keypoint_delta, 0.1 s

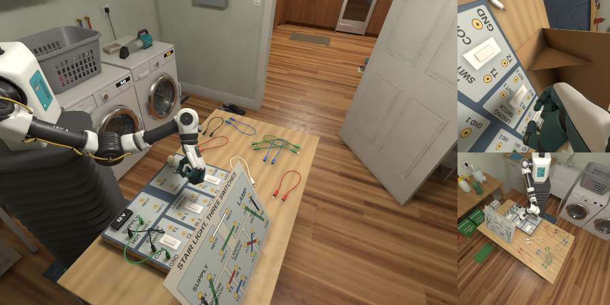R -138 690 600, -51 77 -38, 82 29 -50, 9, tips 18 30 106, 18 65 107, 7 44 74, -10 40 66, -21 39 59. Base. Camera 830, 2 67 74, 100 -3 0

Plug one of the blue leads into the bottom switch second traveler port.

R503501503503501496496498501t500500500i500500501m500500500r500500499l500500500 B523543560
